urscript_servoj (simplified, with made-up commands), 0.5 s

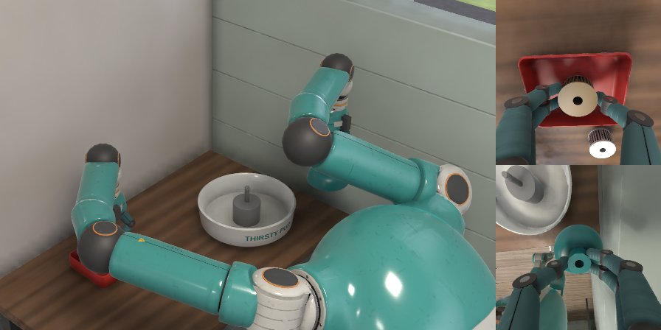R joints 169 -19 119 124 59 88 -158, 390 -249 187, 0 -1 -100, 6 -100 1, 23, tips 0 -20 145, 12 20 146, -12 19 146. L joints 115 59 -80 75 -82 88 -49, 619 215 42, 0 0 -100, 0 -100 0, 46, tips 0 32 145, 12 -31 146, -12 -31 146. Torso joints 367. Camera -625 1011 1228, 60 -58 -55, -69 -72 2
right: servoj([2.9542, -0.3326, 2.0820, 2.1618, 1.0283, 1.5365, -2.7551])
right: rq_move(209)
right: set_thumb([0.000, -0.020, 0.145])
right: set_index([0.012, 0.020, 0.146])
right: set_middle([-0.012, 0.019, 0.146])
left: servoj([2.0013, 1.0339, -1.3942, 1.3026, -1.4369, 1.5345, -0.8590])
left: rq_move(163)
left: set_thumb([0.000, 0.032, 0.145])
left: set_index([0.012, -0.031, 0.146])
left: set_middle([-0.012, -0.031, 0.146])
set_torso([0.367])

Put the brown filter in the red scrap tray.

right: servoj([2.9541, -0.3325, 2.0820, 2.1604, 1.0281, 1.5372, -2.7541])
right: rq_move(239)
right: set_thumb([0.000, 0.002, 0.135])
right: set_index([0.012, 0.001, 0.139])
right: set_middle([-0.012, 0.002, 0.139])
left: servoj([1.9776, 1.0316, -1.3983, 1.3095, -1.4489, 1.5092, -0.8560])
left: rq_move(158)
left: set_thumb([0.000, 0.034, 0.145])
left: set_index([0.012, -0.033, 0.146])
left: set_middle([-0.012, -0.033, 0.146])
